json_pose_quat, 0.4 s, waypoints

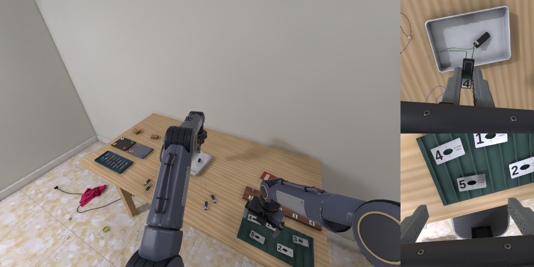R 441 68 921, 0 0 -100, 0 -100 0, 110. L 601 517 959, 9 6 -99, 98 -19 7, 14. Camera 43 56 1601, 63 50 -59, 62 -79 0
{"right": {"position": [0.441, 0.068, 0.921], "rotation": [0.001, 1.000, 0.000, -0.001], "gripper": 0.110}, "left": {"position": [0.601, 0.517, 0.959], "rotation": [0.005, 0.770, 0.635, 0.053], "gripper": 0.014}}

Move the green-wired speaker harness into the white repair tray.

{"left": {"position": [0.633, 0.520, 0.874], "rotation": [0.008, 0.770, 0.634, 0.069], "gripper": 0.011}}
